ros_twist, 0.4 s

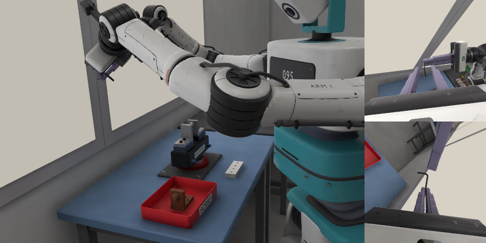R 571 -291 1230, 69 39 -61, 68 -5 73, 4. L 557 -213 1259, 17 -90 -41, -70 -40 59, 40. Base. Camera 526 709 1355, -17 -95 -27, -98 19 -6

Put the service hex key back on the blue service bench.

right_twist: {linear: {x: 0.131, y: -0.002, z: -0.215}, angular: {x: -1.07, y: -0.06, z: 0.93}}
right_gripper: {position: 0.000}
left_twist: {linear: {x: -0.034, y: 0.228, z: 0.008}, angular: {x: 0.36, y: -0.23, z: 0.01}}
left_gripper: {position: 0.040}
cmd_vel: {linear: {x: 0.000, y: 0.000}, angular: {z: 0.000}}
